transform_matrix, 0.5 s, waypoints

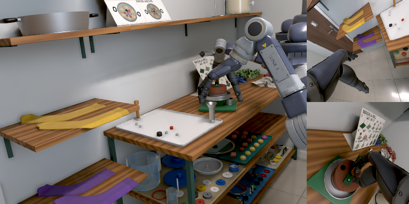R 468 -505 190, 0 0 -100, 25 -97 0, 25, tips 15 25 124, 25 65 126, 6 66 125, -10 42 57, -22 41 51. L 323 350 308, 0 0 -100, -100 0 0, 96, tips 15 12 123, 21 -106 124, 4 -106 125, -13 -107 122, -28 -104 102. Base. Camera 197 1250 567, 36 -89 -27, -93 -35 -9
right matrix: 0.968 0.250 0.001 0.468 0.250 -0.968 -0.002 -0.505 0.001 0.002 -1.000 0.190; gripper: 0.025; thumb: 0.015 0.025 0.124; index: 0.025 0.065 0.126; middle: 0.006 0.066 0.125; ring: -0.010 0.042 0.057; little: -0.022 0.041 0.051
left matrix: 0.000 -1.000 -0.003 0.323 -1.000 0.000 -0.001 0.350 0.001 0.003 -1.000 0.308; gripper: 0.096; thumb: 0.015 0.012 0.123; index: 0.021 -0.106 0.124; middle: 0.004 -0.106 0.125; ring: -0.013 -0.107 0.122; little: -0.028 -0.104 0.102
base: 0.000 0.000 0.000

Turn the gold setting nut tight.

right matrix: 0.489 0.872 0.001 0.468 0.872 -0.489 0.007 -0.504 0.006 -0.003 -1.000 0.190; gripper: 0.041; thumb: 0.015 0.019 0.124; index: 0.025 0.076 0.125; middle: 0.006 0.075 0.125; ring: -0.010 0.040 0.061; little: -0.022 0.040 0.055
left matrix: 0.000 -1.000 -0.003 0.322 -1.000 0.000 -0.002 0.351 0.002 0.003 -1.000 0.308
